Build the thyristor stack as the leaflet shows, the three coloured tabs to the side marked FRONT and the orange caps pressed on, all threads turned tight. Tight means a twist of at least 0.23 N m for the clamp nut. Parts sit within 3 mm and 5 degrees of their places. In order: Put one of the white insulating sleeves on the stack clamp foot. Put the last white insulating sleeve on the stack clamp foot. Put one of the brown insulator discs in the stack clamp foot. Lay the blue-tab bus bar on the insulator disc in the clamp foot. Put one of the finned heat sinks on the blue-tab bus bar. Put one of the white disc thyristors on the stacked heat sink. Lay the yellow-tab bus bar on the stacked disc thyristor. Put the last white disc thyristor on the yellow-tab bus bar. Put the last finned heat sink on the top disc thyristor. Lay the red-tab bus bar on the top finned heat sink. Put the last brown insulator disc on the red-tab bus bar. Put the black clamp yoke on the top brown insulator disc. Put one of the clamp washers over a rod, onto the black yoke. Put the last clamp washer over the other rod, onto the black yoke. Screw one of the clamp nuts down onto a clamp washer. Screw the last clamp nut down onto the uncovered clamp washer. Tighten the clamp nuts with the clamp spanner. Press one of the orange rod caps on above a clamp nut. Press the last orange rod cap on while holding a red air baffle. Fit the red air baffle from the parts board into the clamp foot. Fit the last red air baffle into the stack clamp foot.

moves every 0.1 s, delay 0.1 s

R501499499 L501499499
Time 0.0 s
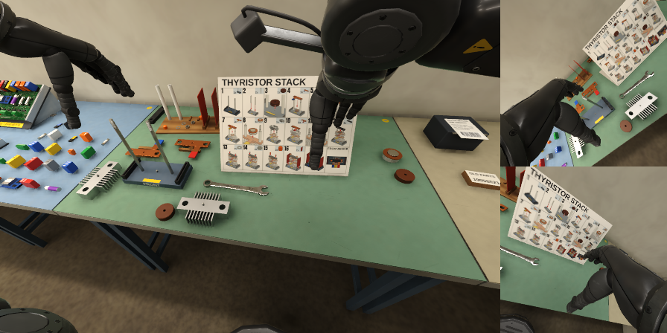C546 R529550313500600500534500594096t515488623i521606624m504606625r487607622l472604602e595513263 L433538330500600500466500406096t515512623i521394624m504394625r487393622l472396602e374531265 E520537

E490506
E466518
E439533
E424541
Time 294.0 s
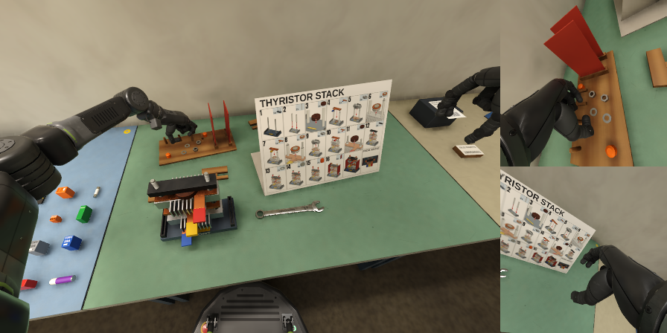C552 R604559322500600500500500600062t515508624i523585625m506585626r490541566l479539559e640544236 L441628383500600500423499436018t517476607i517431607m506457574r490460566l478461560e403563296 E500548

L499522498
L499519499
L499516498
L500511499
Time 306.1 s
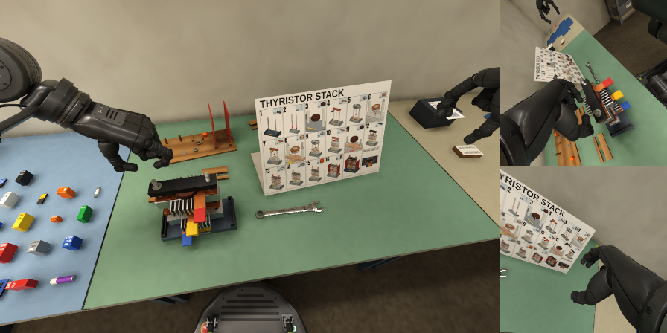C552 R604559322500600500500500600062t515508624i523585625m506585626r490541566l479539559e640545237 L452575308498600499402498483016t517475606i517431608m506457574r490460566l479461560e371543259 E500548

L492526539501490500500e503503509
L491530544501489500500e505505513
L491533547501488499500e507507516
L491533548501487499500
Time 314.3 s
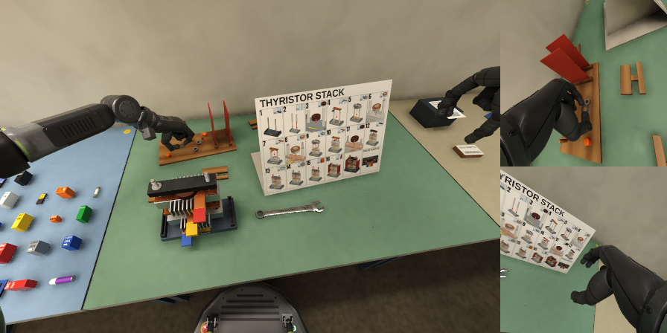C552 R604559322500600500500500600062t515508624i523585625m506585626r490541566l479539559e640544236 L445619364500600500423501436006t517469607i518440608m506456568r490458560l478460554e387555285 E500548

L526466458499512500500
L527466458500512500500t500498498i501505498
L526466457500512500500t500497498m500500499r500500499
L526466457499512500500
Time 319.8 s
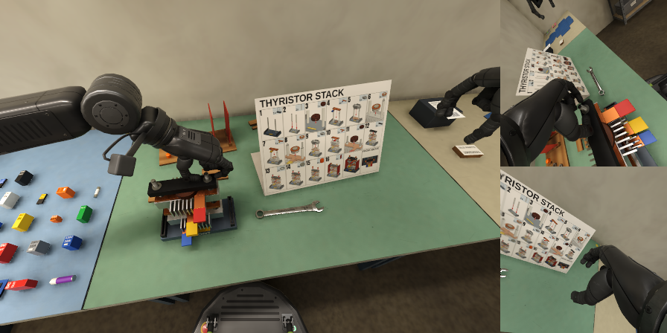C552 R604559322500600500500500600062t515508624i523585625m506585626r490541566l479539559e640545237 L479588310500600499401500483017t517475607i517432608m506456572r490458562l478461557e383542280 E500548

L499492499r500500502
L499484500l501500502
L500476500r500500502
L500472500r500501501e502485500
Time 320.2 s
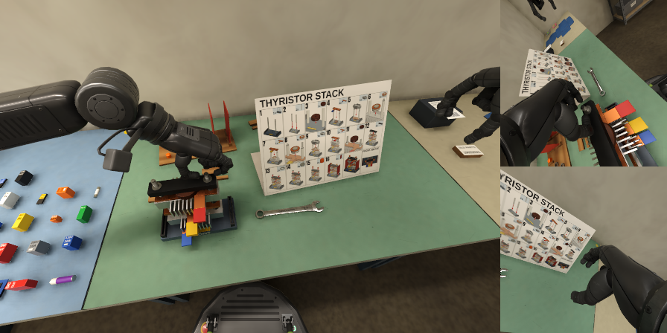C552 R604559322500600500500500600062t515508624i523585625m506585626r490541566l479539559e640545237 L479585310500600499401500483016t517475606i517431607m506456574r490458564l479461558e383541280 E500548

L499474499r500501501l500500501
L499478500
L499484500r500501501
L499488500
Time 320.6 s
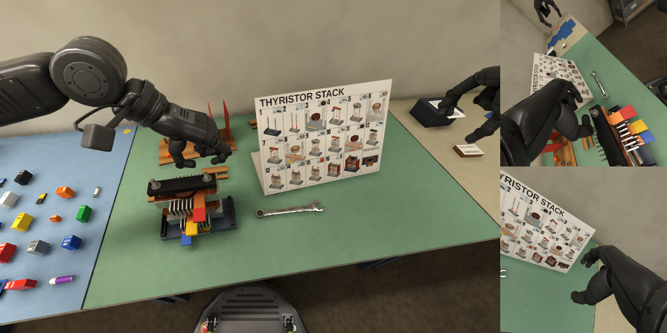C552 R604559322500600500500500600062t515508624i523585625m506585626r490541566l479539559e640544237 L479575310500600499401500483016t517475606i517431607m506456574r490459566l479461559e384536280 E500548

hold
hold
L499499500
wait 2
L495505508500494500500t500501500i500499500
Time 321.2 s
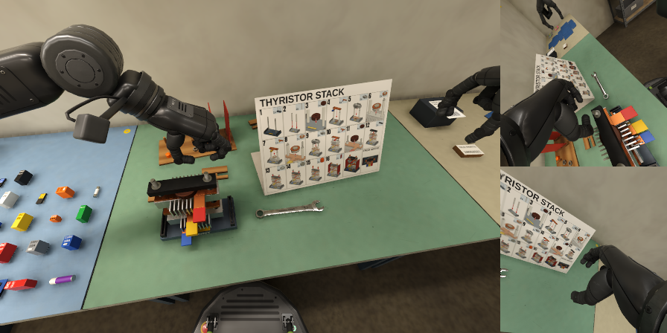C552 R604559322500600500500500600062t515508624i523585625m506585626r490541566l479539559e640544237 L479573310500600499401500483016t517475606i517431607m506456574r490460566l479461560e384535280 E500548

L492511516500488500500
L488517523500482500500
L487519526500480500500
L485520528500478500500
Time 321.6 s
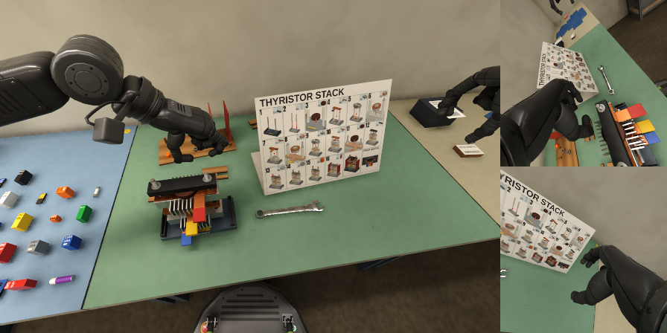C552 R604559322500600500500500600062t515508624i523585625m506585626r490541566l479539559e640544237 L476578316500600499405499468018t517476606i517430607m506456574r490460566l479461560e383536279 E500548

L485519528501478500500
L486519527501478500500
L487519527501478500500e499503500
L486520528500478500500e501502502
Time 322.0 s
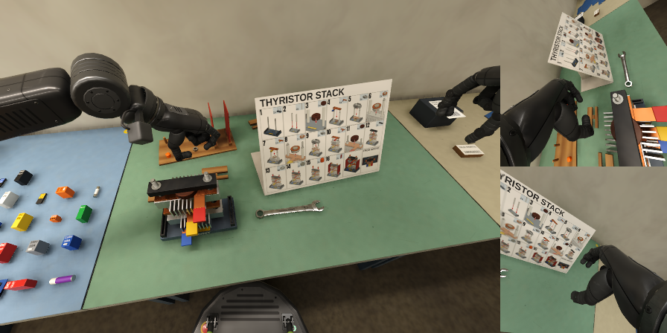C552 R604559322500600500500500600062t515508624i523585625m506585626r490541566l479539559e640544237 L471586327500600499419499442018t517476606i517430607m506456574r490460566l479461560e382538278 E500548

L486520528500479500500e503502504
L486519527501479500500
L486520527501479500500
L486520528501478500500
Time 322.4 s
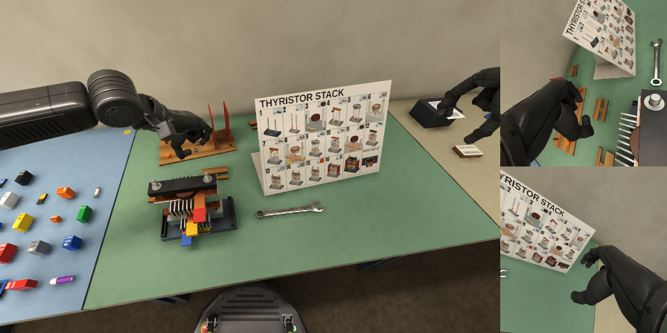C552 R604559322500600500500500600062t515508624i523585625m506585626r490541566l479539559e640545237 L466594338500600499438500422018t517476606i517430607m506456574r490460566l479461560e383540279 E500548

L486520528500478500500
L487519527500478501500
L486519527501478501500
L487519528501478500500
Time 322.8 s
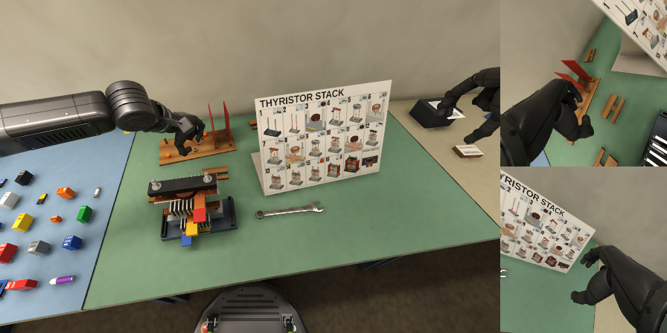C552 R604559322500600500500500600062t515508624i523585625m506585626r490541566l479539559e640545237 L461602348500600499463499407018t517476606i517430607m506456574r490460566l479461560e385543283 E500548

L486519528501478500500
L486519527500478500500e515507515
L486520527500478500500e514506514
L486519527501479500500
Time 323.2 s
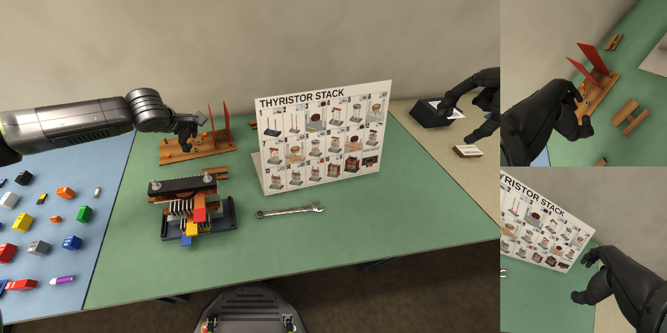C552 R604559322500600500500500600062t515508624i523585625m506585626r490541566l479539559e640544237 L456610360501600499495499400018t517476606i517430607m506456574r490460566l479461560e391547289 E500548

L486519527501479501500
L486520527501479501500
L487521526500479500500
L489524521500482500500
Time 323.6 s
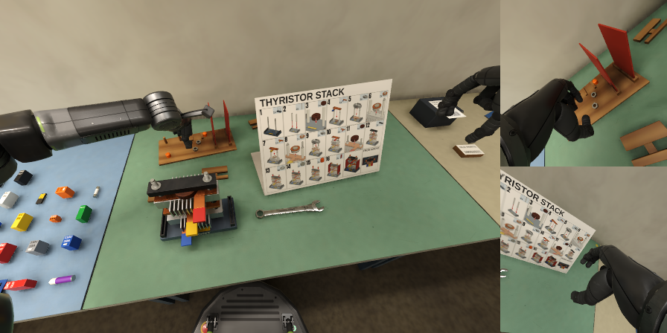C552 R604559322500600500500500600062t515508624i523585625m506585626r490541566l479539559e640544237 L451617370500600500519500402018t517476606i517430607m506456574r490460566l479461560e396550293 E500548

L492524516501487500500
L495521508501493501500
L497515503501497500500
L498507500
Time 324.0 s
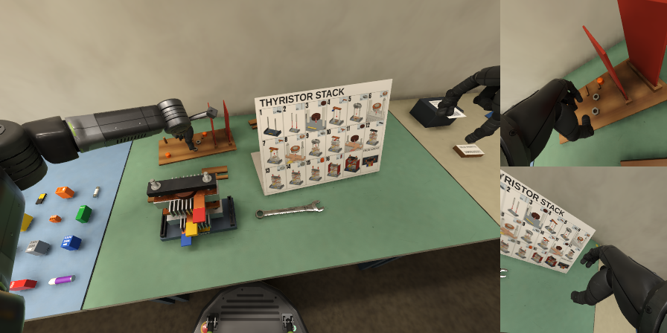C552 R604559322500600500500500600062t515508624i523585625m506585626r490541566l479539559e640544236 L449625375500600500534500406018t517476606i517430607m506456574r490460566l479461560e402555297 E500548

L499502499
hold
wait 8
L501507499500499500500e505500503
L502516500
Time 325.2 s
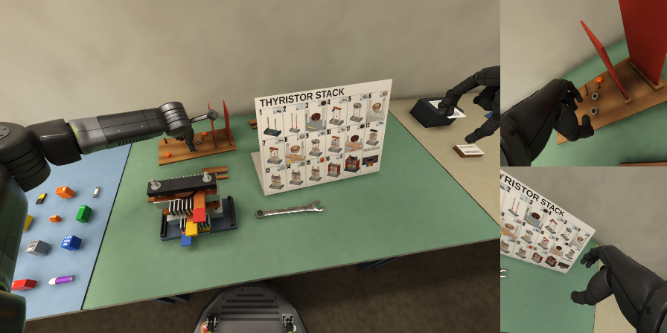C552 R604559322500600500500500600062t515508624i523585625m506585626r490541566l479539559e640544236 L449627375500600500535500406018t517476606i517430607m506456574r490460566l479461560e403557297 E500548

L503522500499499500500
L501521500
L500516499
L499511499
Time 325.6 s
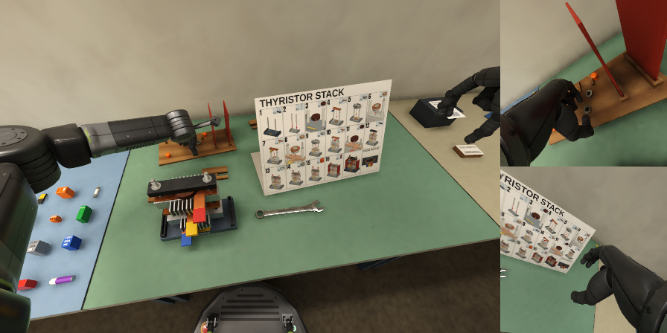C552 R604559322500600500500500600062t515508624i523585625m506585626r490541566l479539559e640544236 L450635376500600499536499407018t517476606i517430607m506456574r490460566l479461560e406560298 E500548

L499506499
hold
hold
Li500500501
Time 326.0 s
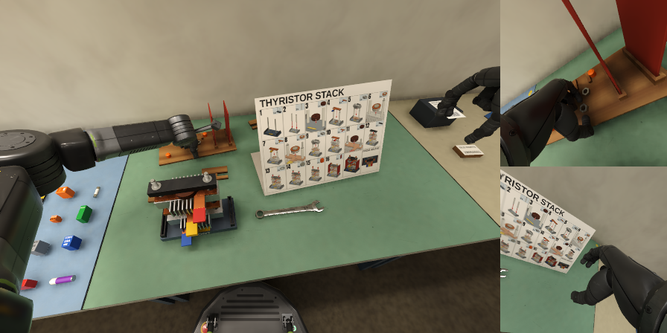C552 R604559322500600500500500600062t515508624i523585625m506585626r490541566l479539559e640544237 L450637376500600500536500407017t517476606i517431607m506456574r490460566l479461560e406561299 E500548

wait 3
Lt500495500i500504501
L500500499500500500500
Li500504501
Li500504500
Lt500498500i500505500
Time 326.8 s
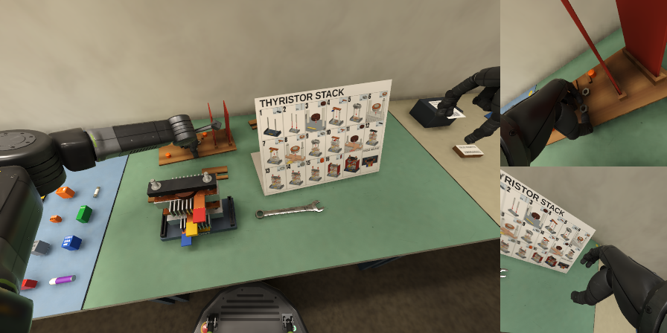C552 R604559322500600500500500600062t515508624i523585625m506585626r490541566l479539559e640544237 L450637376500600500536500407011t517471606i517435607m506456574r490460566l479461560e406561299 E500548

hold
Lt500497500i500504501
Li500504501
Li500504500
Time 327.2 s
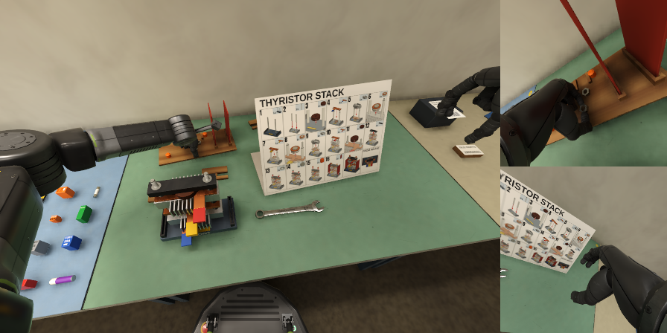C552 R604559322500600500500500600062t515508624i523585625m506585626r490541566l479539559e640544237 L450637376500600500536500407007t517469606i518439608m506456574r490460566l479461560e406561299 E500548

Lt501499499i501502499r500500499
Lt501496497i501504497m500500497r500500497l500500498
Lt501493496i501506496l501500497
Li501506497m500500497r500500497
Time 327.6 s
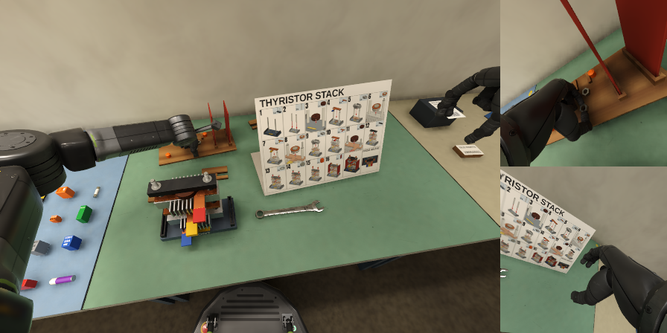C552 R604559322500600500500500600062t515508624i523585625m506585626r490541566l479539559e640544237 L450637376500600500536500407005t518468606i518440607m506456572r490460564l479461558e406561299 E500548

L499500499t500493497i501508497m500500497r500500497l501499497
L499496499m500500497r500500497
L499490499m500500497r500500497l500500498
L499481499m500500497r500500497l500500498
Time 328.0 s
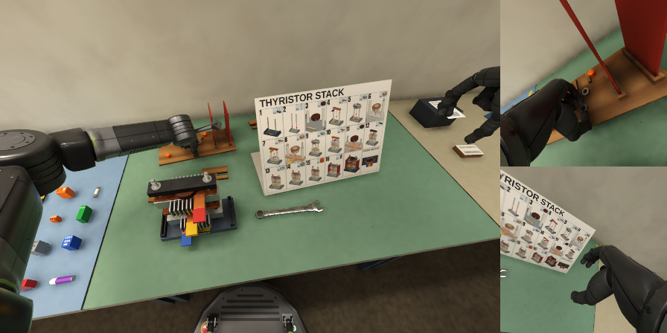C552 R604559322500600500500500600062t515508624i523585625m506585626r490541566l479539559e640544236 L450636375500600499536500407005t518467606i518440608m507456568r491460561l479460555e406561298 E500548

L499474500
L499474499m500500497r500499497l500499498
L499479499e497487500
L499487499
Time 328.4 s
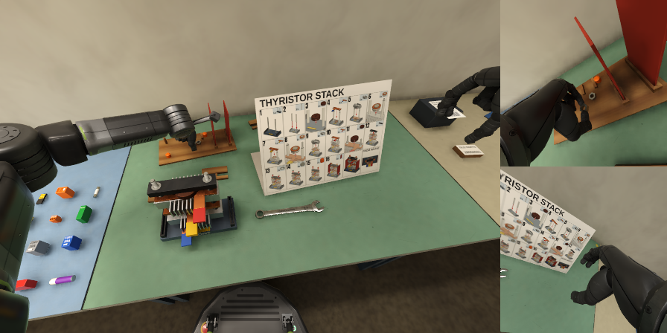C552 R604559322500600500500500600062t515508624i523585625m506585626r490541566l479539559e640544237 L450627376500600500536500407005t518467606i518440608m507456565r491459558l479460553e404557298 E500548

Lm500499498r499499499l500499499
hold
hold
Lt500494497r500499499l500499499
hold
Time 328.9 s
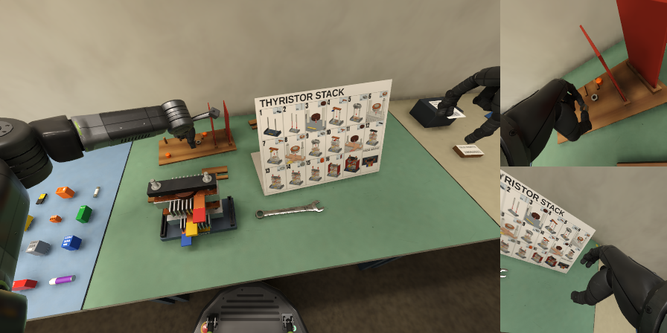C552 R604559322500600500500500600062t515508624i523585625m506585626r490541566l479539559e640544236 L450626376500600500536500407005t518467606i518440608m507455563r490459557l478459552e404555298 E500548

hold
hold
L499492499
L499484499
L499479500
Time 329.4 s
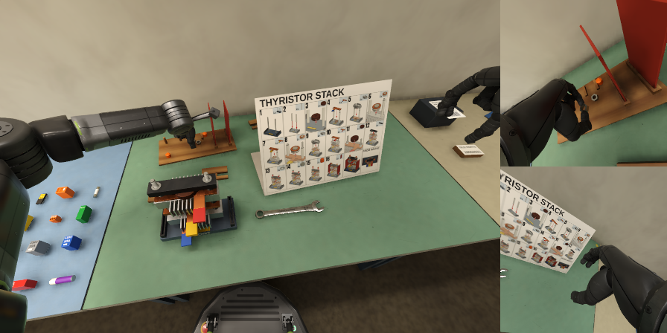C552 R604559322500600500500500600062t515508624i523585625m506585626r490541566l479539559e640544236 L450626376500600499536499407005t517467606i518440608m507455563r490458556l478458551e404555298 E500548

L499481499
L499485499
L499488499
hold
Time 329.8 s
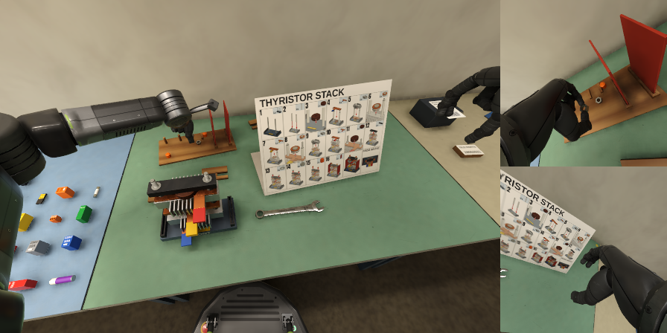C552 R604559322500600500500500600062t515508624i523585625m506585626r490541566l479539559e640544237 L450619376500600500536500407005t517467606i518440608m507455563r490458556l478458551e403552298 E500548

hold
hold
B500501501
L499499499 B500505510
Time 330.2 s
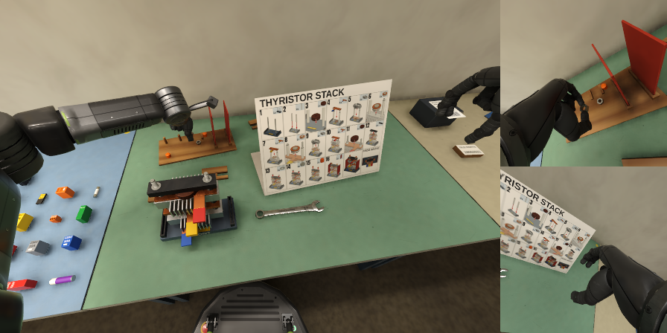C552 R604559322500600500500500600062t515508624i523585625m506585626r490541566l479539559e640544236 L450617376500600500536500407005t517467606i518440608m507455563r490458556l478458551e403552298 E500548

B500513527
B500521546
B499527558
B499529562
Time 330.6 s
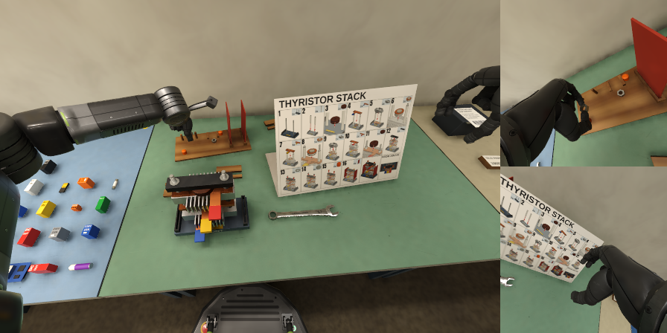C552 R603559322499600500500500600062t515508624i523585625m506585626r490541566l479539559e640544234 L449617376500600500536500407005t517467606i518440608m507455563r490458556l478458551e404552300 E500548

B499527556
B500521543
B500512524
hold
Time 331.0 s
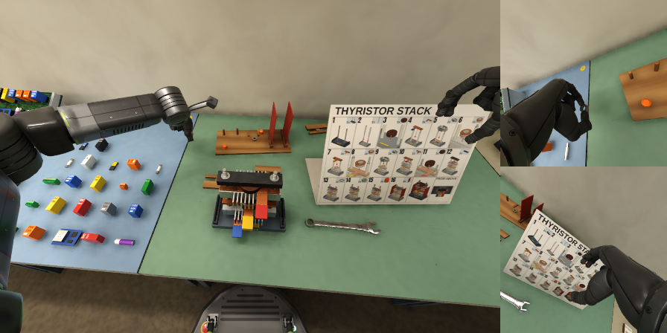C552 R604558322500600500500500600062t515508624i523585625m506585626r490541566l479539559e641544236 L450617376501600500536499407005t517467606i518440608m507455563r490458556l478458551e404552297 E500548

hold
hold
hold
hold
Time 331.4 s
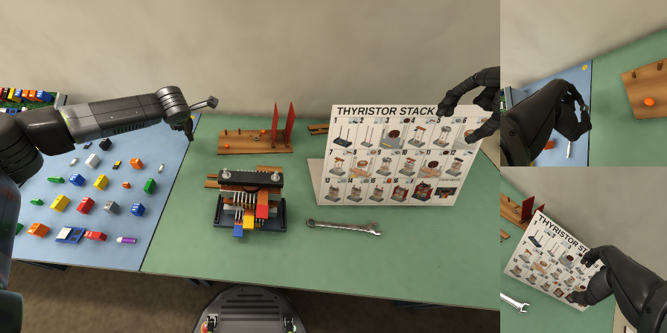C552 R604559322500600500500500600062t515508624i523585625m506585626r490541566l479539559e639544236 L450617376500600500536500407005t517467606i518440608m507455563r490458556l478458551e402552298 E500548

hold
Li502509495r500499500
hold
hold
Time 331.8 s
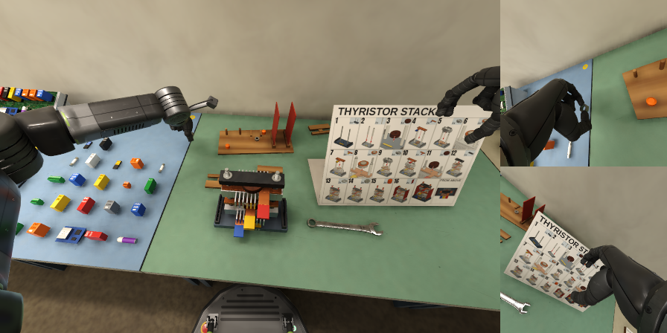C552 R604559322500600500500500600062t515508624i523585625m506585626r490541566l479539559e640544236 L450617376500600500536500407005t517467606i518440608m507455563r490457556l478458551e403552298 E500548

L504494491500505500500
L509488482500511500500
L514482474500517500500
L517480470500520499500
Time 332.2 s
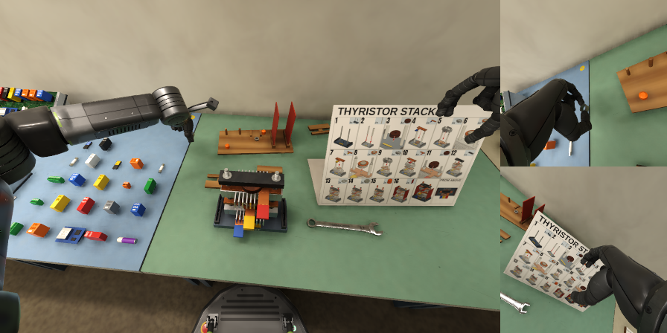C552 R604559322500600500500500600062t515508624i523585625m506585626r490541566l479539559e640544236 L452615372500600500527500404005t517467606i519440608m507455563r490457556l478458551e401551296 E500548

L519479468500521499500
L519478468500522499500e484488487
L519478468500522500500e486487488
L519478468500521500500e489488490
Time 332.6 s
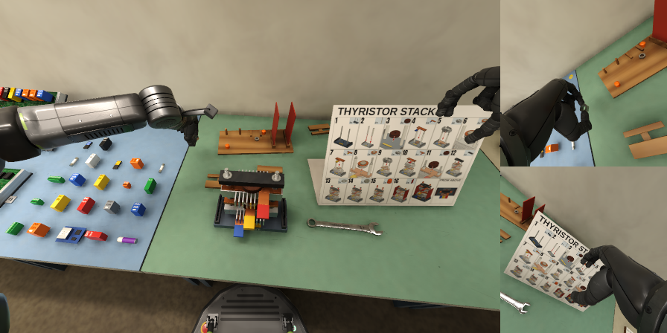C552 R604559322500600500500500600062t515508624i523585625m506585626r490541566l479539559e640544237 L460606359500600500496500400005t517467606i519440608m507455563r490457556l478458551e393546291 E500548

L519480467500521500500e489492490
L519479468500521499500e490491490
L518478469500522499500
L519478468500522499500
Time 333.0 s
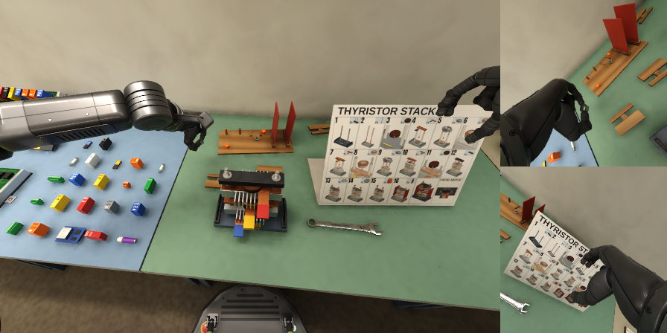C552 R604559322500600500500500600062t515508624i523585625m506585626r490541566l479539559e640544237 L468598347500600501469501405005t517467606i519440608m507455563r490457556l478458551e389542287 E500548

L519479468499522500500
L519479468499521500500
L519479469500521499500
L519479468500521499500
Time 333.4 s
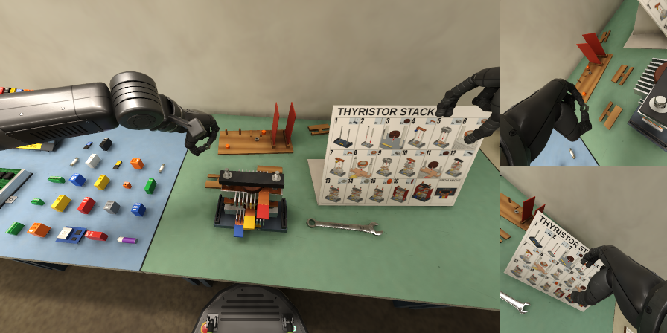C552 R604559322500600500500500600062t515508624i523585625m506585626r490541566l479539559e640544237 L474592336500600500446500416005t517467606i519440608m507455563r490457556l478458551e388540285 E500548

L518479468500521499500e501489498
L519479468500522500500
L519479469500522500500
L519480469499521500500
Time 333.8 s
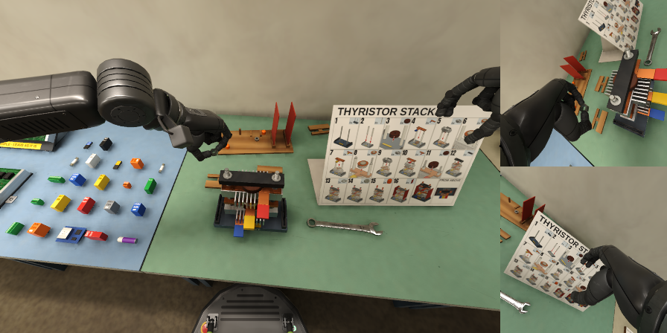C552 R604559322500600500500500600062t515508624i523585625m506585626r490541566l479539559e640544237 L482584324501600501425501434005t517467606i519440608m507455563r490457556l478458551e388536284 E500548

L517484470499519499500
L515490474500517499500
L509499483500512499500
L504506491
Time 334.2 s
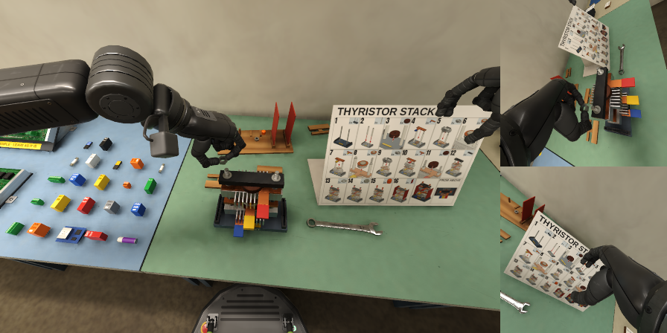C552 R604559322500600500500500600062t515508624i523585625m506585626r490541566l479539559e640544237 L489578314501600500411501455005t517467606i519440608m507455563r490457556l478458551e389534286 E500548

L500506497499502500500
hold
L499500500
hold
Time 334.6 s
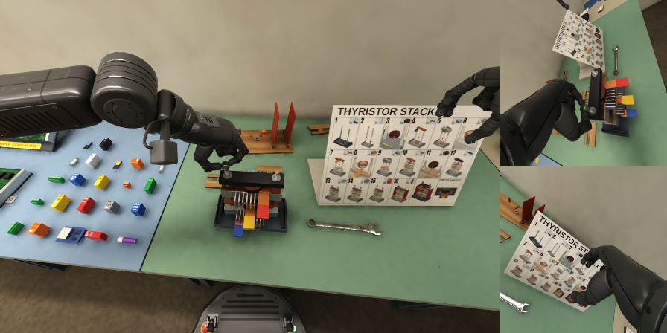C552 R604559322500600500500500600062t515508624i523585625m506585626r490541566l479539559e640544237 L489580312501600500409501458005t517467606i519440608m507455563r490457556l478458551e390535286 E500548

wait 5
L499500501
hold
hold
hold
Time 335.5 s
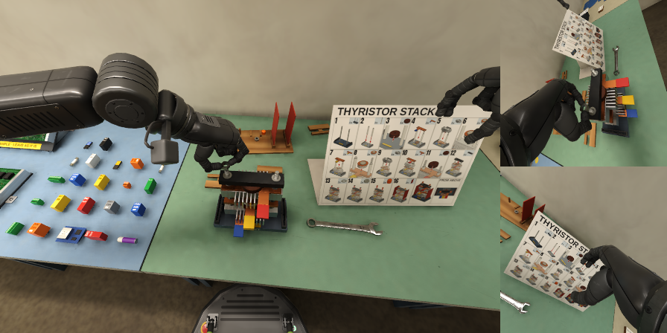C552 R604559322500600500500500600062t515508624i523585625m506585626r490541566l479539559e640544237 L489581313501600500409501458005t517467606i519440608m507455563r490457556l478458551e390536287 E500548

L499503500501498500500
L499506500501497500500
L499508500501497500500
L499507500
hold
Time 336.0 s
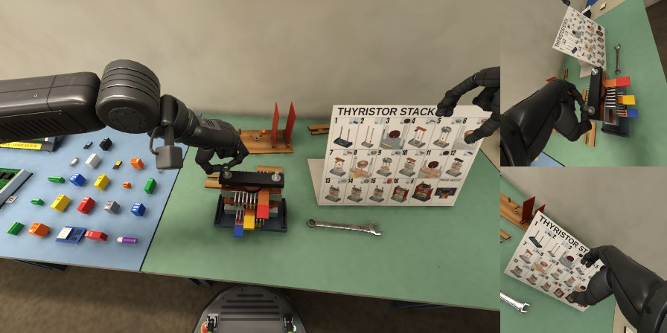C552 R604559322500600500500500600062t515508624i523585625m506585626r490541566l479539559e640544237 L489583313501600500411501455005t517467606i519440608m507455563r490457556l478458551e390536287 E500548

hold
hold
Lt500495498
hold
hold
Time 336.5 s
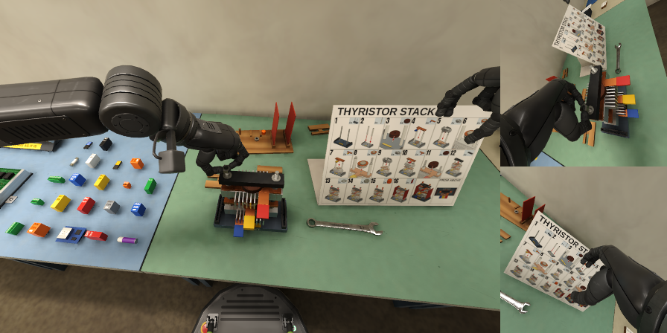C552 R604559322500600500500500600062t515508624i523585625m506585626r490541566l479539559e640544237 L489584313501600501411501455005t517468606i519440608m507455563r490457556l478458551e390537287 E500548

hold
L499503499
L499507499501500499500e499501499
L498508498
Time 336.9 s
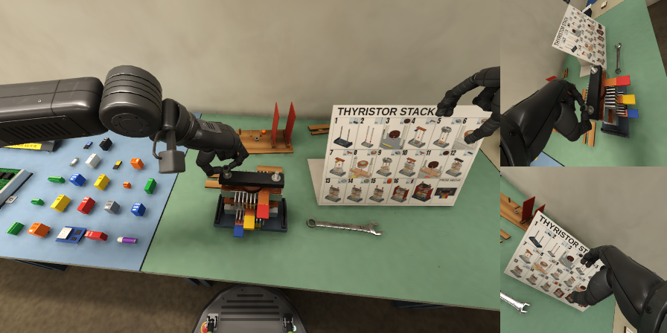C552 R604559322500600500500500600062t515508624i523585625m506585626r490541566l479539559e640544237 L489584313501600501411501455005t517468606i519440608m507455563r490457556l478458551e390537287 E500548

L498505499501501499500
L499502500500507499500
L499502500500514499500
L499500499500519500500
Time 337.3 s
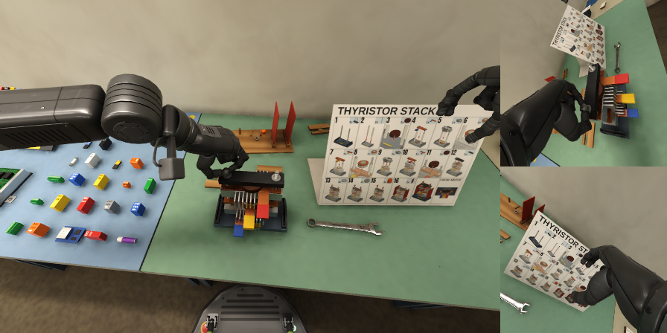C552 R604559322500600500500500600062t515508624i523585625m506585626r490541566l479539559e639544237 L489586313502600501409502459005t517468607i519440608m507455563r490457556l478458551e389538286 E500548

L499499499500520501500
L500499499500520501500
L499499498500520501500
L499499498500520501500
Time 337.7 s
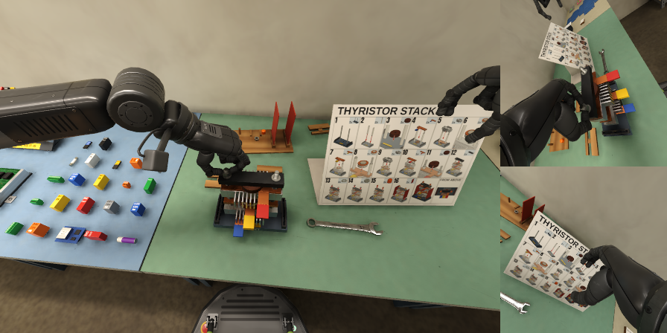C552 R604559322500600500500500600062t515508624i523585625m506585626r490541566l479539559e639544237 L490586312502600501401502484005t518468607i519440608m507455563r490457556l478458551e390541288 E500548

L499500498500523502500e511505510
L499500498500535502500
L500500498500549501500
L499500498499558500500e536512527
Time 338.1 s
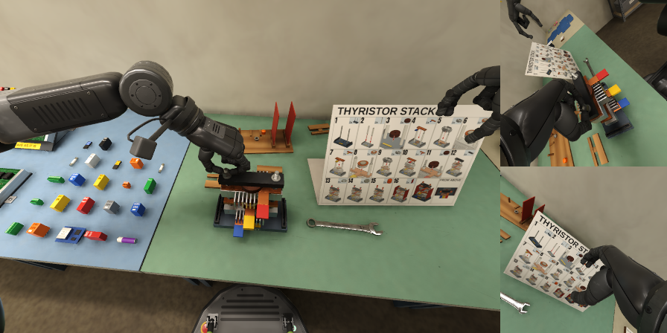C552 R604559322500600500500500600062t515508624i523585625m506585626r490541566l479539559e639544237 L490587312500600501401500513005t517468607i518440608m507455563r490457556l478458551e394543291 E500548

L499500497499561500500
L499500497500562500500
L498500497501561500500e551502525
L498500498501562500500
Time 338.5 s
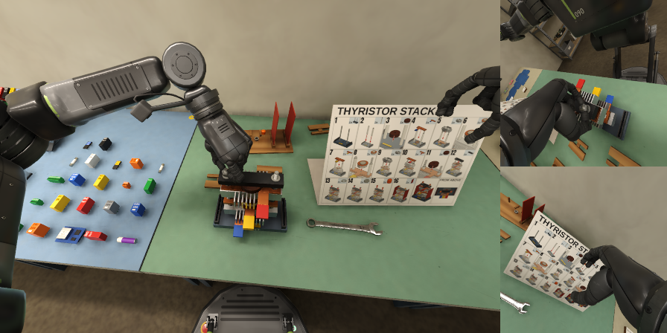C552 R604559322500600500500500600062t515508624i523585625m506585626r490541566l479539559e639544237 L490587312500600500438500578005t517468607i518440607m507455563r490457556l478458551e409547301 E500548

L498499498501561501500e548482516
L498499498500561501500e544464510
L497499498500561500500e542447504
L497499498500561500500e539448499
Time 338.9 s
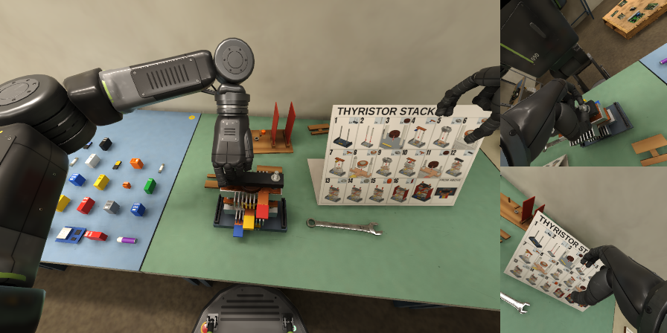C552 R603559322500600500500500600062t515508624i523585625m506585626r490541566l479539559e639544237 L490587311500600500513499599006t517468607i519440607m507455563r490457556l478458551e426542308 E500548

L497499499500560500500e534455495
L496499499500561500500e526472496
L497499500500558500500t501495498i501506497e518475494
L497499500500539500500t500498499i500502499e511482495
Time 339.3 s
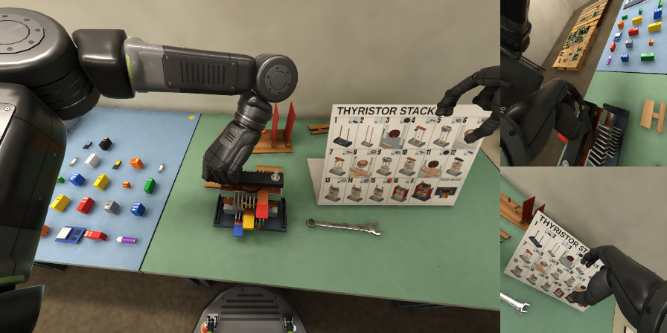C552 R603559322500600500500500600062t515508624i523585625m506585626r490541566l479539559e639544237 L489587311500600500580500560006t517468607i519440607m507455563r490457556l478458551e439525307 E500548

L498500500500518500500t500501500i500499500
Lt500501500i500498500
Lt500502500i500497500
Lt500503500i500497500
